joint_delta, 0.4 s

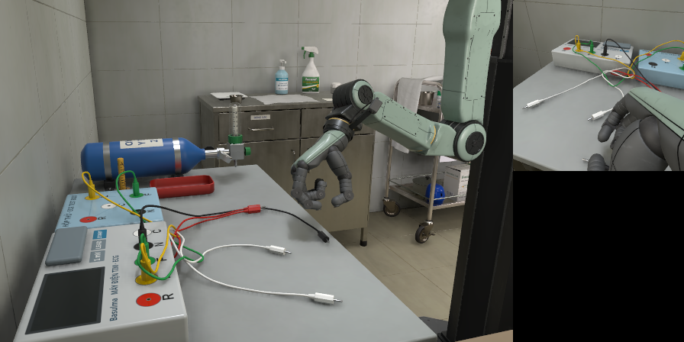R joints -14 -10 127 20 -78 22, 455 215 62, -11 50 -86, 99 11 -7, 10, tips 22 36 129, 23 77 130, 8 52 90, -14 48 80. Torso joints 631. Base. Camera 716 999 385, -15 -95 -29, -99 15 0

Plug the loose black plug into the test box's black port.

R520472458538559482499t500500500i499500500m500500500r500500499 B500500500
